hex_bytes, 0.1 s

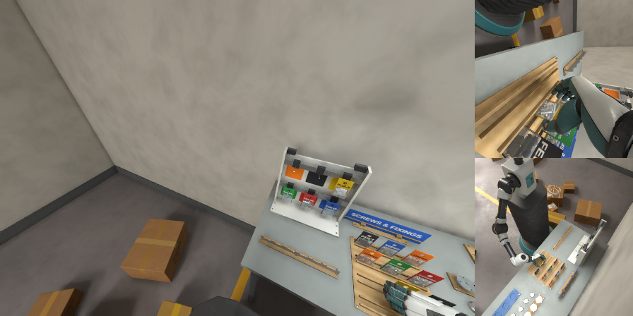R 553 704 147, 29 75 60, -96 17 24, 59, tips 15 10 124, 21 84 125, 4 84 125, -13 84 122, -28 87 109. Base. Camera 751, 0 60 80, 100 0 0

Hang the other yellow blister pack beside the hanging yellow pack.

7FA7FE83D8067F47F46888008288008007D88008007DA80A8007D28007FF7E0800800800800
